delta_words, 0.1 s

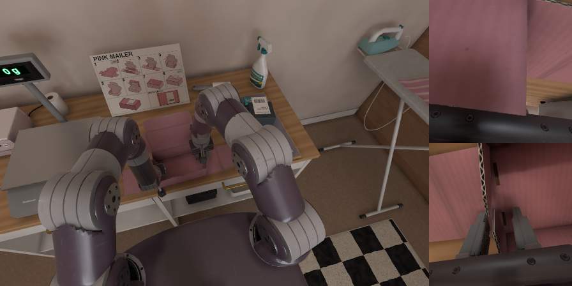R -54 830 469, -3 100 6, -95 -1 -31, 36. L -259 830 413, -18 76 62, -96 0 -29, 7. Base. Camera 1678, 0 84 54, 100 -1 0

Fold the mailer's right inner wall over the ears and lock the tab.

R right 1 up 10 tipnear 1 L down 3 near 1 tipaway 0 close 5 B500500500
